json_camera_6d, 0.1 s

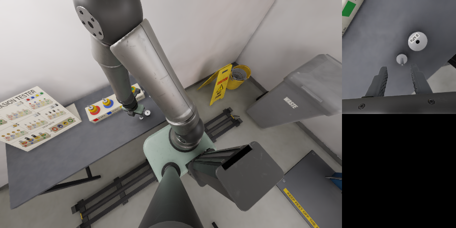R -210 2 727, -1 37 93, 97 22 -8, 40. Base. Camera 755, 0 -37 -93
{"arm": {"position": [-0.210, 0.002, 0.727], "rotation": [0.234, -0.902, 0.362, 0.972, 0.220, -0.082], "gripper": 0.040}, "base": [0.000, 0.000, 0.000]}

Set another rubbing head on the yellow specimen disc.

{"arm": {"position": [-0.205, 0.004, 0.731], "rotation": [0.233, -0.903, 0.361, 0.973, 0.218, -0.083], "gripper": 0.040}, "base": [0.000, 0.000, 0.000]}
